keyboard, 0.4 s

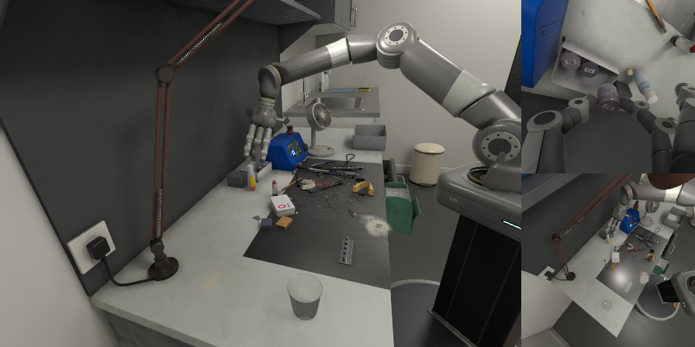R -47 338 958, -30 95 -11, -1 -12 -99, 33, tips 0 -29 176, 30 105 171, 0 27 178, -30 105 171. Camera 1285, -3 42 91, 100 8 0

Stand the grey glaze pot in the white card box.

> a22 f21 w32 q2 j1 x15
